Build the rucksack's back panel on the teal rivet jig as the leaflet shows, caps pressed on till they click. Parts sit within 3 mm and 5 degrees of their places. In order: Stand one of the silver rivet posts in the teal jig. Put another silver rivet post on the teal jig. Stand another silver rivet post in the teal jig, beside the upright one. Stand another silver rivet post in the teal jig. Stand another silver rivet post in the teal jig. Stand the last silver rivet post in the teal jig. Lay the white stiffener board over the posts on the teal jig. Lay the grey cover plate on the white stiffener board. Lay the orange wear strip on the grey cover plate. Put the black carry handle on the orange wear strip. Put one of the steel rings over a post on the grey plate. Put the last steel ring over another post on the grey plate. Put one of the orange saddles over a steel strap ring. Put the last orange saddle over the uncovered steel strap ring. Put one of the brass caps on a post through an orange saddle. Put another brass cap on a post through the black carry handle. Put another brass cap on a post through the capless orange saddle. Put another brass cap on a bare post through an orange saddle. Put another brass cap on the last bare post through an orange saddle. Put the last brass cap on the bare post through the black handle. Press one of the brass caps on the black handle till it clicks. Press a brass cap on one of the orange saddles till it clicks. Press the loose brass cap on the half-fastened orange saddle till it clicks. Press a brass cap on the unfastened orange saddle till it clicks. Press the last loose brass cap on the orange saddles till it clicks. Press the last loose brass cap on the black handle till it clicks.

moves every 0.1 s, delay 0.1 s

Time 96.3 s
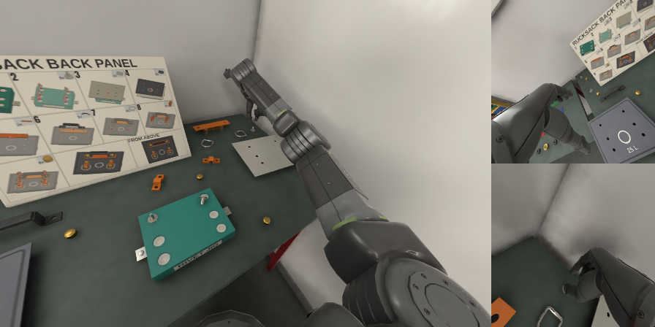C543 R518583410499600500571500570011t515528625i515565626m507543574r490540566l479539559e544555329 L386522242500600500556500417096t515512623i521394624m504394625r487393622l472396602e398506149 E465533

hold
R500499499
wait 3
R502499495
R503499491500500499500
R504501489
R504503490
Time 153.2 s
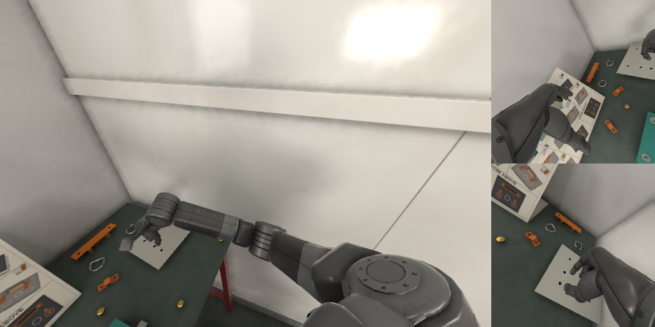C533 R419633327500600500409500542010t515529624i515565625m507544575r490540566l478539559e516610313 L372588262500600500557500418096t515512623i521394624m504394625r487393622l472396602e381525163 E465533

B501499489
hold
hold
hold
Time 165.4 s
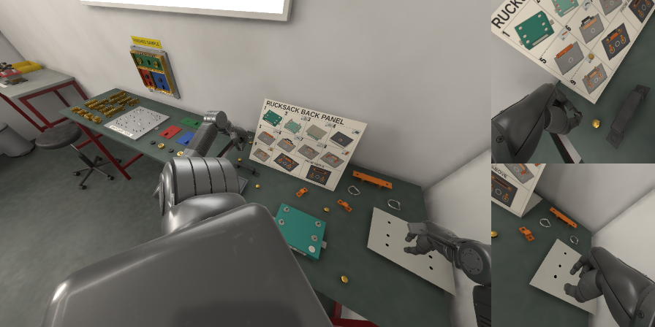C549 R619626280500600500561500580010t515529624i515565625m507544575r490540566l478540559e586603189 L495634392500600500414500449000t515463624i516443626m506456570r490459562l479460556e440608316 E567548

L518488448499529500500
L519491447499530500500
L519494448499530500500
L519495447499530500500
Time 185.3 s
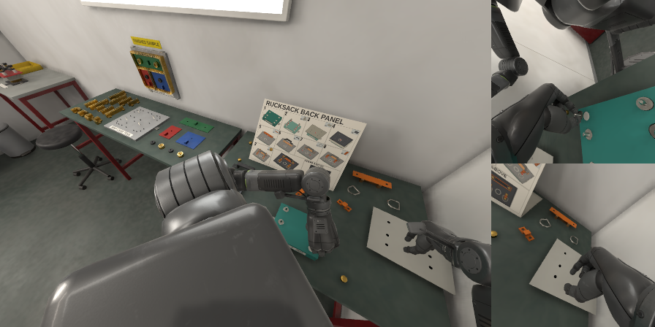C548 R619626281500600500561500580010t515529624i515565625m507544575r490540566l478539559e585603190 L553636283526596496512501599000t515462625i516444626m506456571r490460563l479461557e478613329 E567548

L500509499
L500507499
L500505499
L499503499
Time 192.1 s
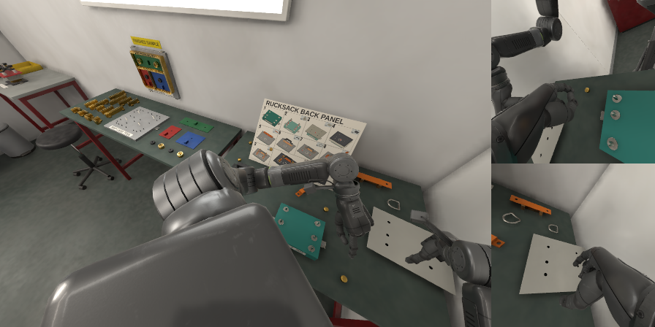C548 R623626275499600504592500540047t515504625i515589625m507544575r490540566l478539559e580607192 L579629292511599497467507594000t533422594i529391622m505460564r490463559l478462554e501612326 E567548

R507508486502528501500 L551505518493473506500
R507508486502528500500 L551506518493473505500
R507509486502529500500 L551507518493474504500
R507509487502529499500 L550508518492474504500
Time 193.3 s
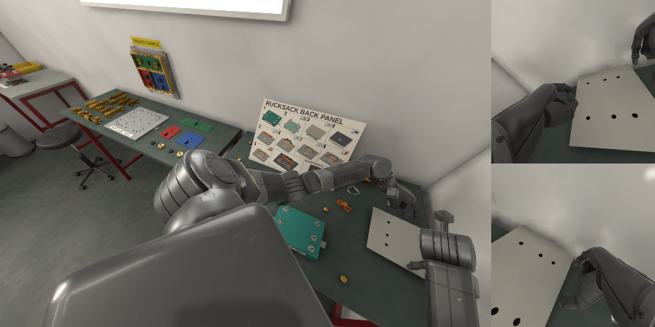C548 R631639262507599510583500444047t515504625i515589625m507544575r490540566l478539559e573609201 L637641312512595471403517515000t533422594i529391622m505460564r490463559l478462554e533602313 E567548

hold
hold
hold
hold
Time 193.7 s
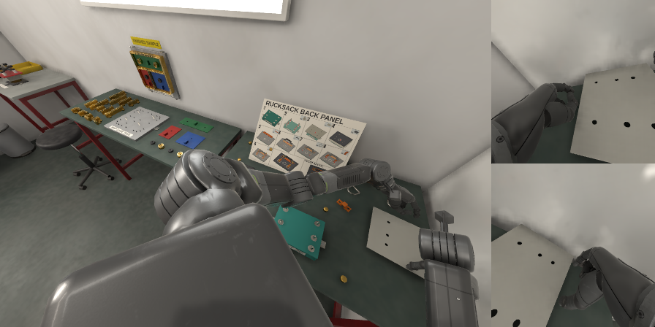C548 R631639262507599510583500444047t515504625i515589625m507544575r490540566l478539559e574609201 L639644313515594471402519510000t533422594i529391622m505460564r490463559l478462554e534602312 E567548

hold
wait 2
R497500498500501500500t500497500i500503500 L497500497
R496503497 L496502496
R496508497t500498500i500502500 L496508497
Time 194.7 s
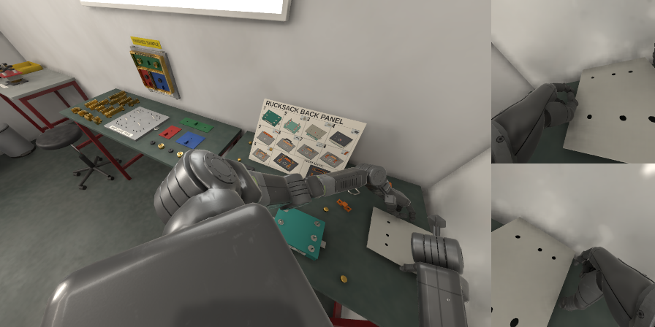C548 R630646262507599510583500444051t515502625i515592625m507544575r490540566l478540559e571611200 L638650312515594471402519510000t533422594i529391622m505460564r490463559l478462554e533604311 E567548

R500507501 L498506498
R501503502e503497501 L497503496
R502500503501500500500e507494501 L496500495
R503498503e508493502 L496499494
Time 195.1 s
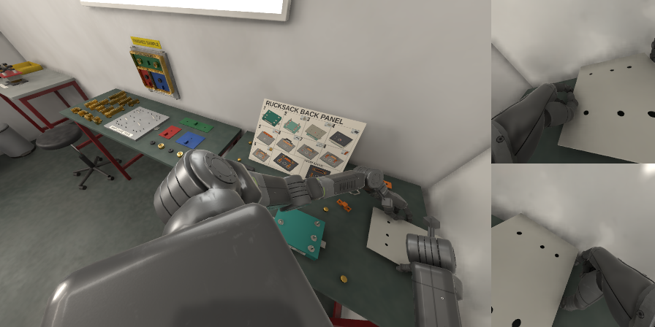C548 R631648263507599510583500444051t515502625i515592625m507544575r490540566l478540559e572610201 L637652311515594471402519510000t533422594i529390622m505460564r490463559l478462554e532605310 E567548

R503498503e507494502 L497499495
L498499496i501500500
Rt503500500
Li503502500
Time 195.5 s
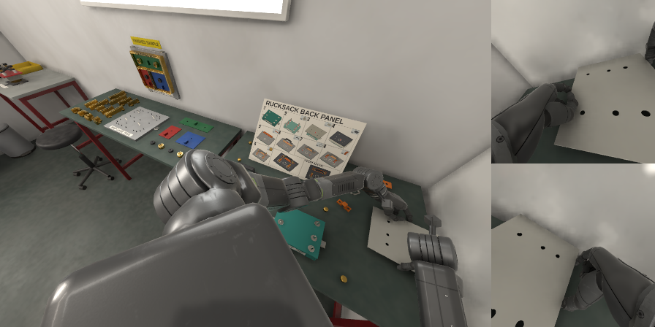C548 R631648263507599510583500444051t513502624i514592625m507544575r490540566l478540559e574609201 L637652311515594471402519509000t533422594i527389621m505460564r490463559l478462554e531606310 E567548

Rt504499500
Rt505499500 Li504503501
R500497501 L498497497
R500493501t505499500 L498493497
R500487501500499500500i501499500 L496487497501500500500i505504501
R499479502500497500500t506499500 L493481499501498500500
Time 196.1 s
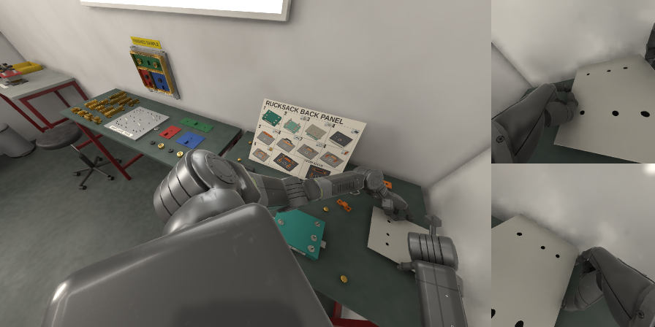C548 R631647263506599510583500444051t513502624i514592625m507544575r490540566l478540559e574609201 L637651311516594471402519509000t533422594i527388621m505460564r490463559l478462554e530606311 E567548

R500472505500492499500 L485475501500494500500i505505501
R500467509501487499500i502500500 L476470504500489500500
R499472510501485500500t507500500 L473473505500487500500i505504502
R499482509501488500500 L478483503500489500500i505505502
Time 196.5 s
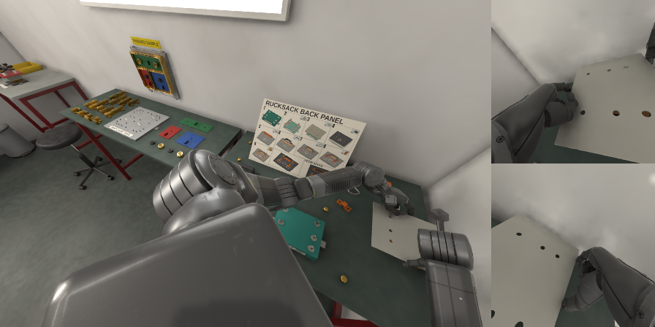C548 R631637265506599511589500455051t513501624i515591625m507544575r490540566l478540559e577607199 L630641313519595474402519496000t533422594i528390621m505460564r490463559l478462554e520612313 E567548

R500492506500492500500i501501501 L486494500500494500500i505505502
Rt507500501
hold
Rt508500501
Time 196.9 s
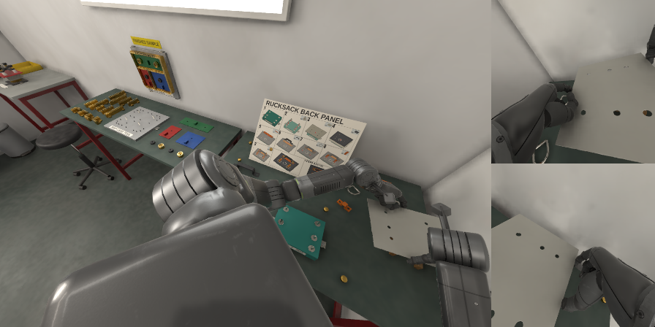C548 R632634267504599511593500463052t514502624i515592626m507544575r490540566l478539559e578606199 L626639315522595476403519487000t533422594i528390621m505460564r490463559l478462554e517614313 E567548

Rt503502500i500501500m500500499 L499498495
Rt502502500r500500499l501500500
Rm500500498l501500499 B495503500
Rt503500500 B486507500
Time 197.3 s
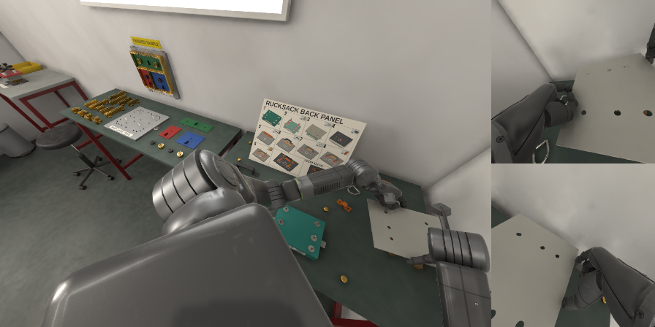C548 R632634267504599511593500464050t512503624i515593626m507544574r490540565l479540559e577606199 L626638315521595476403519487000t533422594i529390622m505460564r490463559l478462554e516614313 E567548

R497497502 B476513500
B466518501
B458522501
B451526501
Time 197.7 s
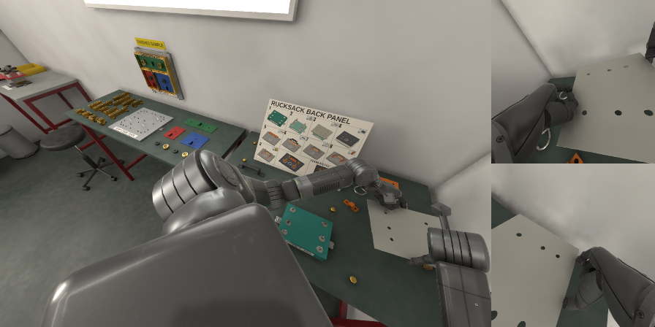C548 R630634267504599511593500463050t511503624i514594626m507544573r490540565l479539558e574606199 L625639315521595476403518487000t533422594i529391622m505460564r490463559l478462554e512614314 E567548

B446529501
B442530501
Li504503500 B441531501
B442531501
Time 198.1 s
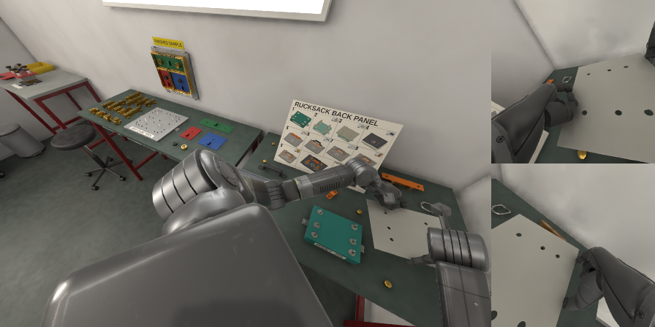C549 R631634267504599511593500463050t511503624i515594626m507544573r490540565l479539558e574606199 L626639315521595476403519487000t533422594i529391622m505460564r490463559l478462554e513614314 E567548

B443531501
B446529501
Li503504501 B451526501
B459521501
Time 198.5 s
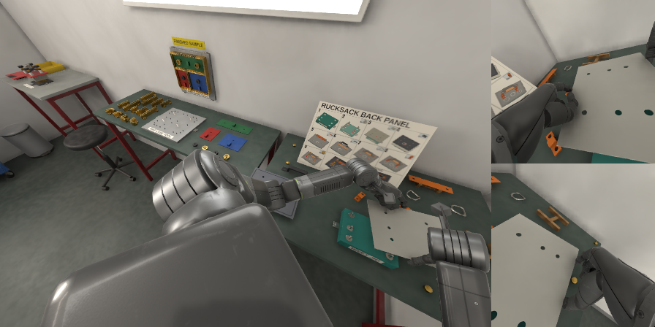C548 R632634267505599511593500463050t511503624i515594626m507544573r490540565l479539558e576606199 L626638315521595476403519487000t533422594i529391621m505460564r490463559l478462554e515614313 E567548

B467517500
B476513500
B485508500
hold
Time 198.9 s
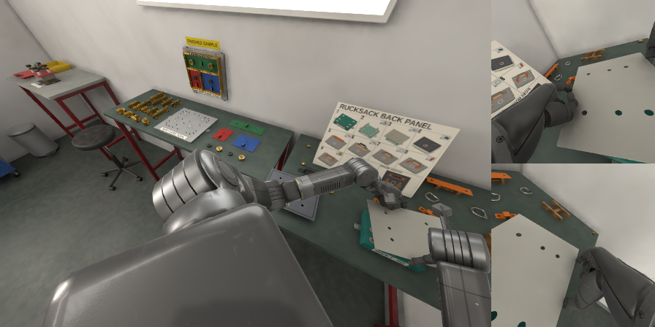C548 R632634267505599511593500463050t511503624i515594626m507544573r490540565l479539558e580606199 L627638315522595476403519487000t533422594i529392621m505460564r490463559l478462554e518614313 E567548

Li503503502
hold
Li503502501
Li503501500
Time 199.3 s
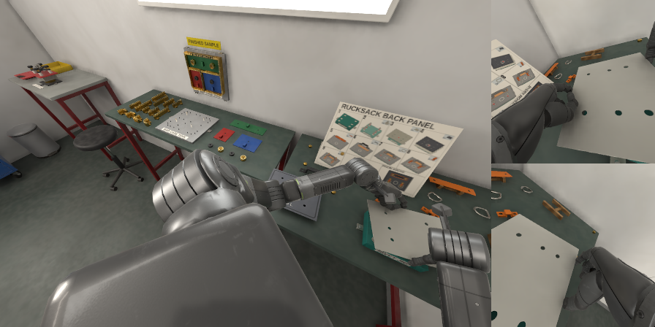C548 R632635267504599511593500463050t511503624i515594626m507544573r490540565l479539558e578606199 L626639315521595476403518487000t533422594i529391622m505460564r490463559l478462554e516614313 E567548

hold
hold
hold
hold
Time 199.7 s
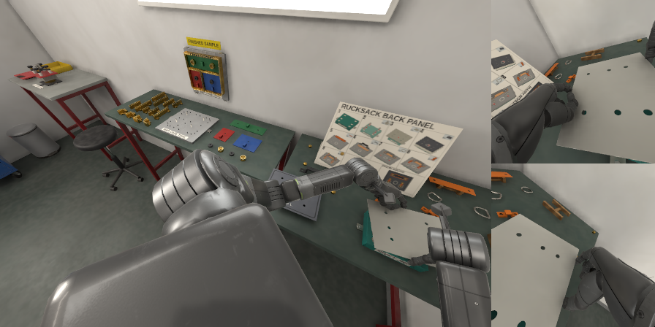C548 R632634267505599511593500463050t511503624i514594626m507544573r490540565l479539558e578606199 L626638315521595476403519487000t533422594i529390621m505460564r490463559l478462554e517614313 E567548

hold
hold
R501498501501502500500 L505498496500503500500
R504499501501504500500 L512500497500506500500
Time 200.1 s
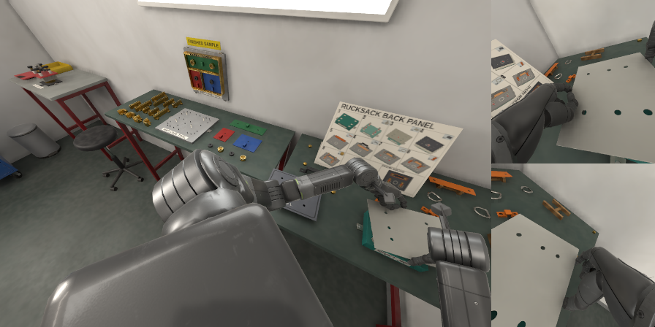C548 R632634267504599511593500463050t511503624i514594626m507544573r490540565l479539558e578606199 L626639315521595476403519487000t533422594i529390621m505460564r490463559l478462554e517614313 E567548

R503503505501507500500 L517503500500509500500
R498507508500510500500e500493514 L516507503500511500500
R485507505500509500500e499498507 L500508500500510499500i504503501
R473505499500506499500e495506498 L483507494500507499500
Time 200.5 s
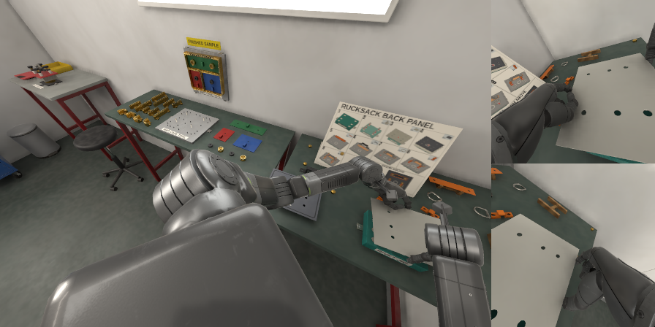C548 R632637269505599510588500453050t511503624i514594626m507544573r490540565l479539558e578605203 L632641317518595473402518497000t533422594i529390621m505460564r490463559l478462554e523609315 E567548

R472503495 L476505491
R479501495 L481501491500503500500
R490500498 L490500493
R497500500
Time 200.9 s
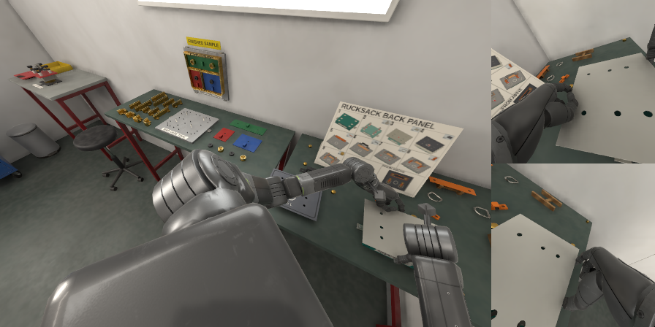C548 R623638267507599510587499450050t511503624i514594626m507544573r490540565l479539558e576608200 L625643315518594472402519501000t533422594i529390621m505460564r490463559l478462554e518613316 E567548

hold
L499499496
hold
hold
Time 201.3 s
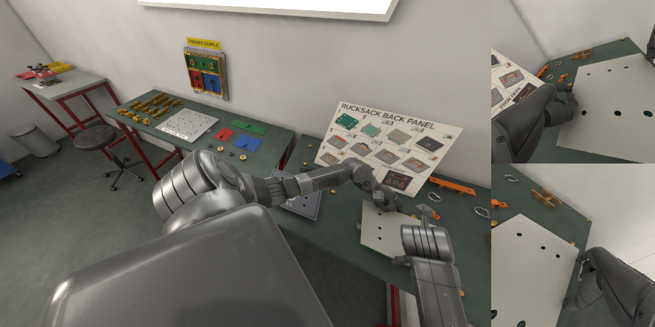C548 R623639267506599510587500450050t511503624i514594626m507544573r490540565l479539558e575608200 L624643315517594472402518501000t533422594i529390621m505460564r490463559l478462554e517613316 E567548

L499499496
hold
hold
hold
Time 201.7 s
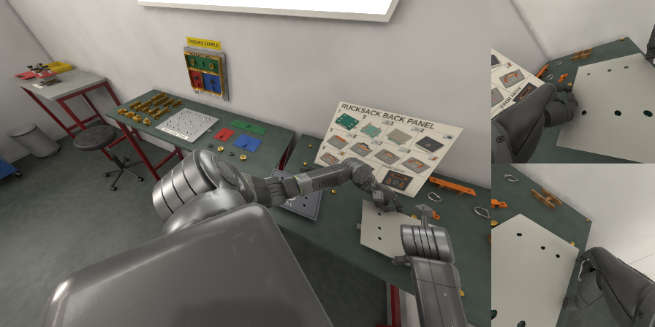C548 R623639267506599510587500450050t511503624i514594626m507544573r490540565l479539558e575608200 L624643315517594472402518501000t533422594i529390621m505460564r490463559l478462554e517613316 E567548

R499500501501501501500 L500501496501502500500i503503500
R498502502 L500503497501503501500
R499504502501501501500 L500505497
R499505501 L500505496i503504501
R499506501 L500507496i503503501
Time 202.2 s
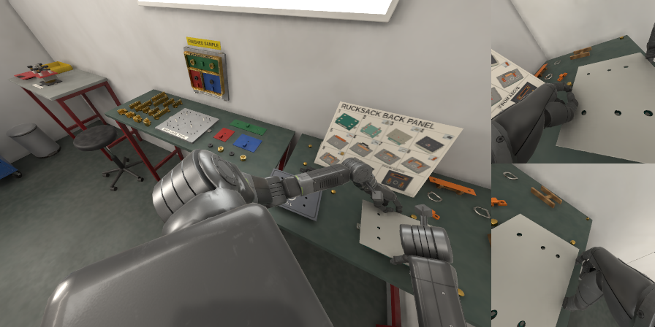C548 R623640267505599511586501449050t511503624i514594626m507544573r490540565l479539558e575609201 L625645315516595473402517502000t533422594i529391621m505460564r490463559l478462554e518612316 E567548

R499506501 L499507496
R500507501 L499508496i503502501
R500506501 L499507496
R500503501 L499504496i503504502
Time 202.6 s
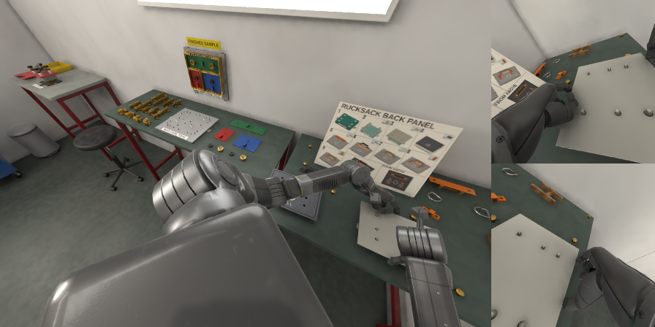C548 R622644267505599511586501449050t511503624i514594626m507544573r490540565l479539558e574609201 L625648315516595473402517503000t533422594i529391621m505460564r490463559l478462554e518613315 E567548

L499501496i503503501
hold
hold
hold
R498498498 L501499499
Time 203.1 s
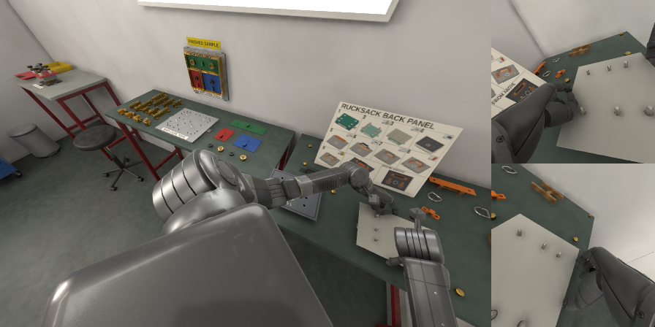C548 R623645267505599510586501449050t511503624i514594626m507544573r490540565l479539558e574610201 L625649315516595473402517502000t533422594i529391621m505460564r490463559l478462554e518613315 E567548

R496498495t504498501m500500501l500500501 L503499502i503502501
R496499493t503496500i500501499r500500501 L504498504
R496498493t502496500i500501500m500500502 L504497505
R497490494i500501500 L502490504i499498499
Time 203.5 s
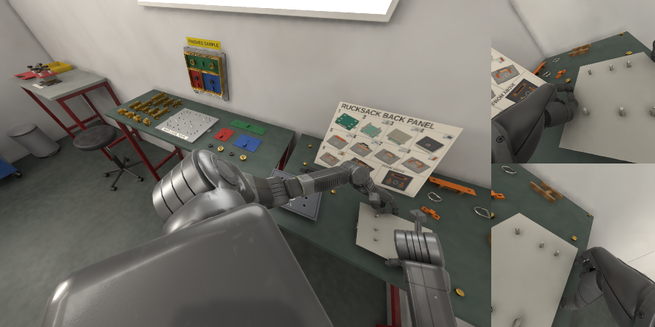C548 R621644266505599511586501449054t515500624i515594625m507544574r490540565l479539559e573611199 L626649317516595472402517504000t533422594i531393622m505460564r490463559l478462554e520611315 E567548

R499482496 L501481502i498498499
R506476495499496500500 L500473500505501502500i498498499
R514475491498491501500 L500471498509502505500
R527474485497484501500 L501470496515504508500
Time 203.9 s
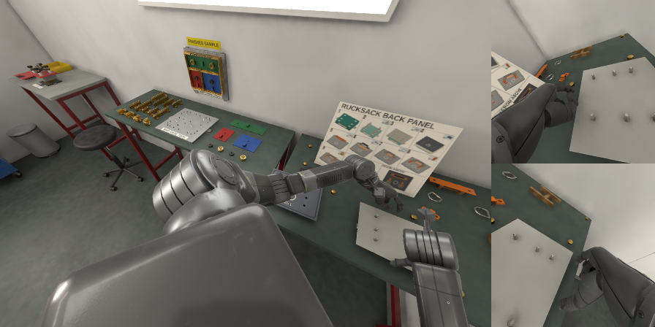C549 R624636263504599510589501454055t515499624i515595626m507544575r490540566l479539559e577609197 L627640318513597478401514506000t533422594i529391621m505460564r490463559l478462554e522608318 E567548

R537475481497478501500e528482472 L502472495518505510500
R544476477496474501500 L502481496516504508500
R544478476496473500500 L501492497511503505500
R542482478496474500500 L499498498506502503500
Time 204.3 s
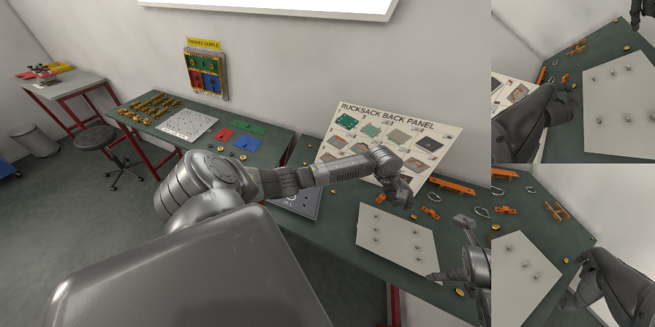C548 R639627255500600505599500486055t515499624i515595626m507544575r490540566l479539559e587601185 L626633318501600498401502513000t533422594i529390621m505460564r490463559l478462554e527603320 E567548

R537486480496476499500
R528494485497482499500
R517502490498488499500
R508504496
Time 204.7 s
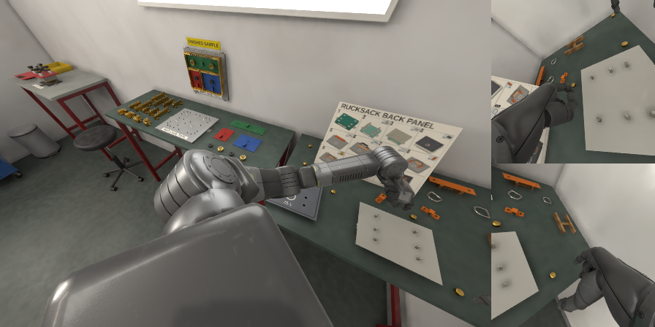C548 R652625249500600500599500512055t515499624i515595626m507544575r490540566l479539559e591596177 L626633318500600500401500514000t533422594i529390621m505460564r490463559l478462554e527603320 E567548

hold
hold
hold
hold
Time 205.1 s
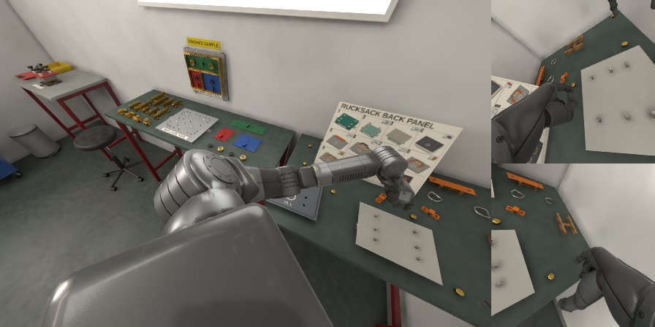C548 R653625249500600500599500513055t515499624i515595626m507544575r490540566l479539559e591596177 L626633318500600500401500514000t533422594i529390621m505460564r490463559l478462554e527603320 E567548

hold
hold
R498499500
hold
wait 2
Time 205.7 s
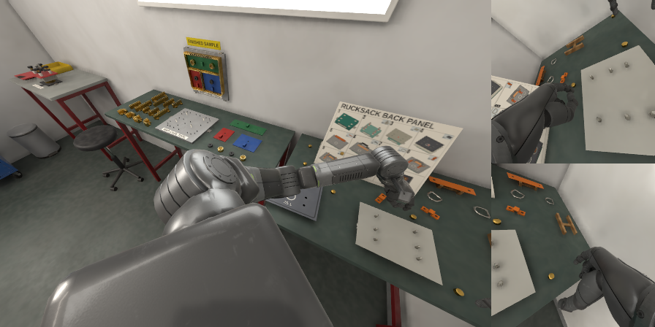C548 R652625249500600500599500513055t515499624i515595626m507544575r490540566l479539559e591596177 L626633318500600500401500514000t533422594i529390621m505460564r490463559l478462554e527603320 E567548

B500499502
B500498507
B501495514
B502492522
B503488530
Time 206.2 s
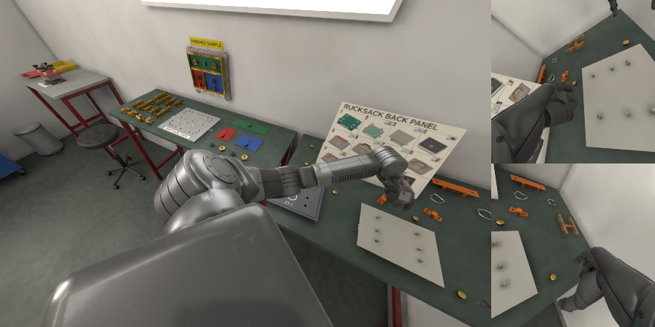C549 R652625249501600500599499513055t515499624i515595626m507544575r490540566l479539559e593596177 L627633317500600500401500514000t533422594i529390621m505460564r490463559l478462554e527602319 E567548

B503486537
B504484543
B505481551
B505479556
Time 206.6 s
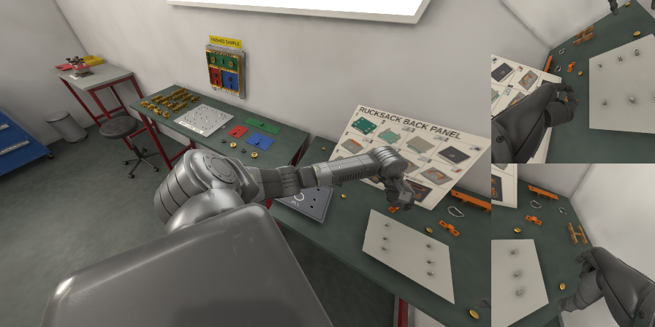C548 R652625249500600500599500513055t515499624i515595626m507544575r490540566l479539559e593596178 L627633318500600500401500514000t533422594i529390621m505460564r490463559l478462554e526602319 E567548

B506477562
B507475566
B507473572
B507472575
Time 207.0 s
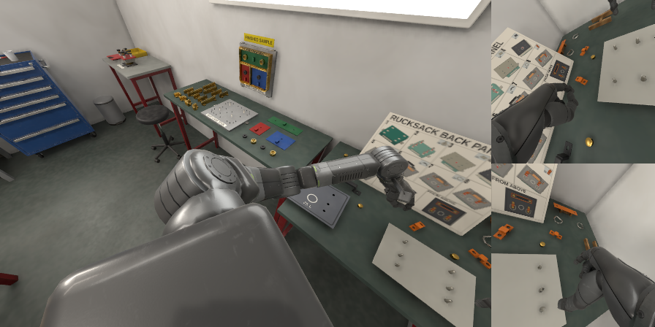C548 R652625249500600500599500513055t515499624i515595626m507544575r490540566l479539559e594596178 L627633318500600500401500514000t533422594i529390621m505460564r490463559l478462554e526602319 E567548

B508471579
B509470581
B509469584
B509469584
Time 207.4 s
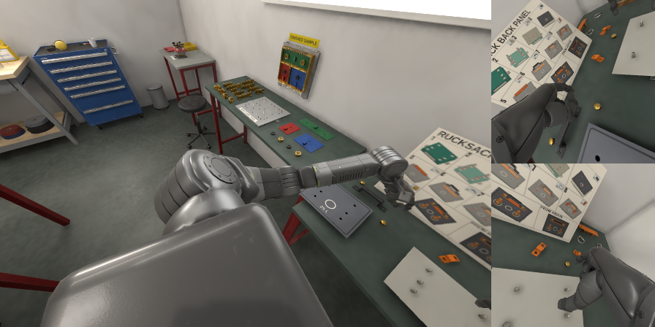C548 R652625249500600500599500513055t515499624i515595626m507544575r490540566l479539559e594596179 L627633318500600500401500514000t533422594i529390621m505460564r490463559l478462554e526602319 E567548

B509469585
B509469586
B509469584
B509469582
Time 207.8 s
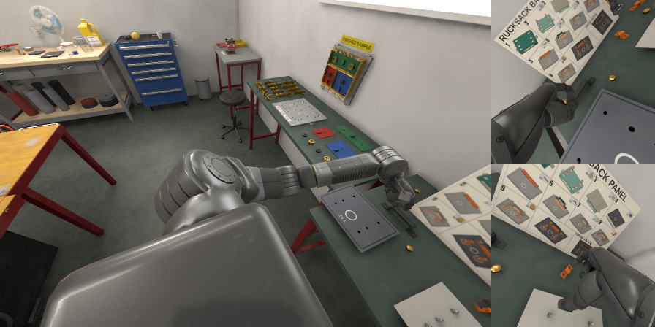C548 R652625249500600500599500513055t515499624i515595626m507544575r490540566l479539559e594596179 L627633318500600500401500514000t533422594i529390621m505460564r490463559l478462554e526602319 E567548

B508471579
B508472578
B507473574
B507474569
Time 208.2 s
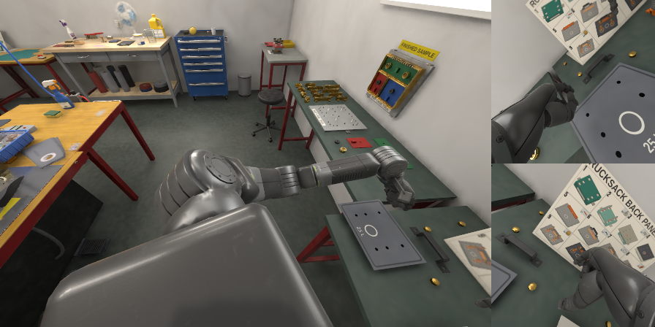C548 R652626249500600500599500513055t515499624i515595626m507544575r490540566l479539559e591596177 L626633318500600500401500514000t533422594i529390621m505460564r490463559l478462554e527603320 E567548

B506476565
B506478559
B505480553
B504483546
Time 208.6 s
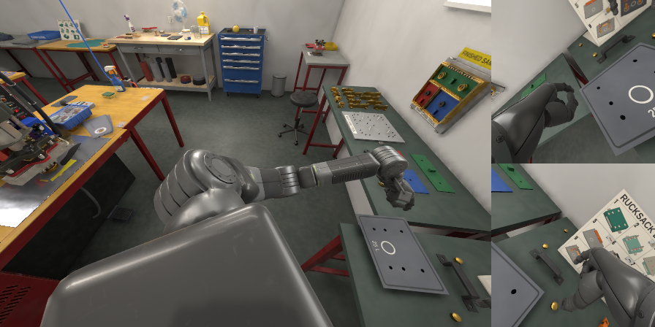C548 R652625249500600500599500513055t515499624i515595626m507544575r490540566l479539559e593596178 L626633318500600500401500514000t533422594i529390621m505460564r490463559l478462554e526603320 E567548

B504485540
B503488533
B502490526
B501494518
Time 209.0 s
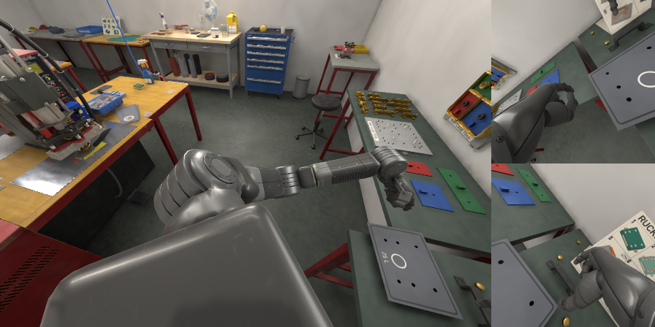C548 R652626249500600500599500513055t515499624i515595626m507544575r490540566l479539559e592596178 L626633318500600500401500514000t533422594i529390621m505460564r490463559l478462554e527603320 E567548

B501496510
hold
hold
hold
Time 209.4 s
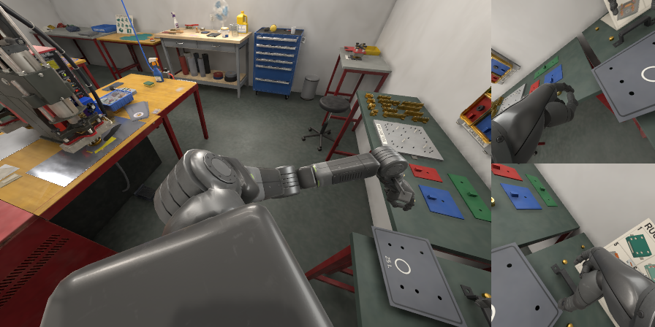C548 R652625249500600500599500513055t515499624i515595626m507544575r490540566l479539559e591596177 L626633318500600500401500514000t533422594i529390621m505460564r490463559l478462554e527603320 E567548

hold
R494493500500497500500
R487488501500494500500
R473486503500487500500
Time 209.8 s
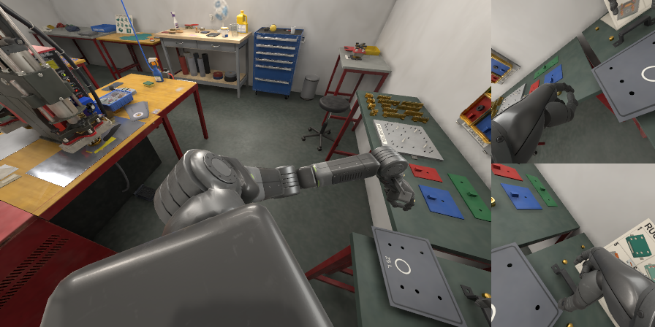C548 R651624249500600500599500516055t515499624i515595626m507544575r490540566l479539559e591596176 L626633318500600500401500514000t533422594i529390621m505460564r490463559l478462554e527603320 E567548

R460490504500481500500
R451493505500476500500
R447497506500474500500
R446499506500473501500
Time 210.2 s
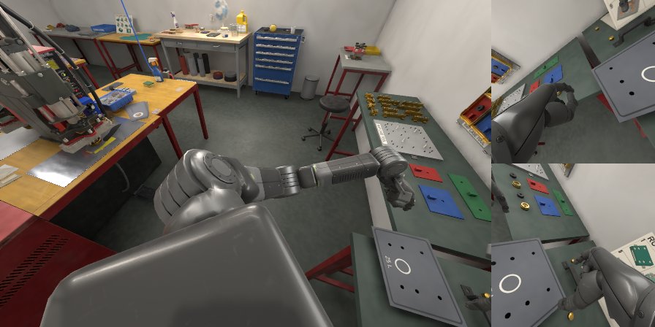C548 R635621251501600500591499541055t515499624i515595626m507544575r490540566l479539559e589599169 L626633318500600500401500514000t533422594i529390621m505460564r490463559l478462554e527603320 E567548

R446502506500473501500
R450504506500475501500e495503485
R455507506500477500500
R466509504500483500500
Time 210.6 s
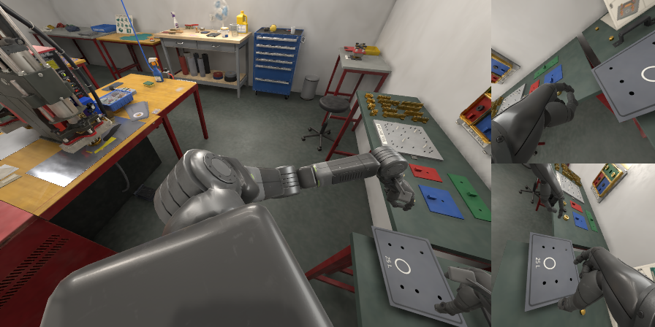C548 R615622254501600500570499571055t515499624i515595626m507544575r490540566l479539559e586601162 L627633318500600500401500514000t533422594i529390621m505460564r490463559l478462554e528602320 E567548

R479510502500490501500
R491507501500496501500
hold
hold
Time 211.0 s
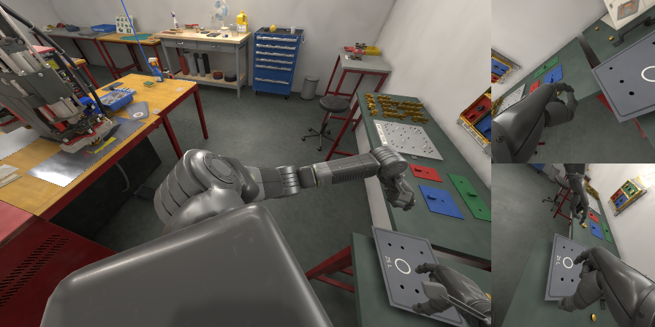C548 R607626255500600500561500580055t515499624i515595626m507544575r490540566l479539559e585603161 L627633318500600500401500514000t533422594i529390621m505460564r490463559l478462554e528602320 E567548

R499499499500500500500
hold
B502496500
B507485498
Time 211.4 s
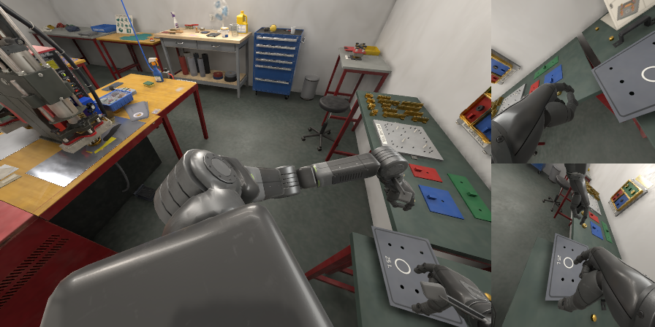C548 R607626255500600500560500580055t515499624i515595626m507544575r490540566l479539559e585603160 L627633317500600500401500514000t533422594i529390621m505460564r490463559l478462554e528602319 E567548

B514471495
B519459494
B521454493
R503500497 B520457494
